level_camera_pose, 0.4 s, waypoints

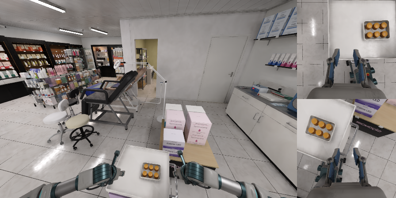R 188 680 364, -10 88 46, 97 -1 23, 40. L -183 678 366, 12 86 49, 97 0 -24, 40. Base. Head 0 25. Camera 1636, 0 43 90, 100 0 0
R547670341490588546597499523040 L454670341512586549597500476040 B500500500 E500500

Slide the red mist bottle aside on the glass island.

R547669341 L454668341
